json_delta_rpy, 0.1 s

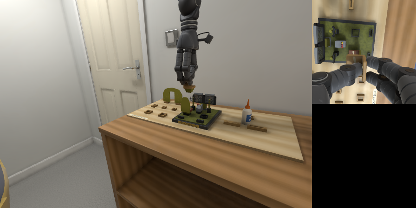R 708 -147 188, -5 1 -100, -100 4 5, 2, tips 0 -13 176, 15 12 178, -15 13 177. Base. Camera 170 -376 277, 77 56 -30, 57 -82 -7

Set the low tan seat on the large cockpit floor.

{"arm": {"position": {"x": 2.4, "y": -15.6, "z": -14.7}, "rotation": {"roll": 0.2, "pitch": -0.2, "yaw": -0.3}, "grip": 0.00}}
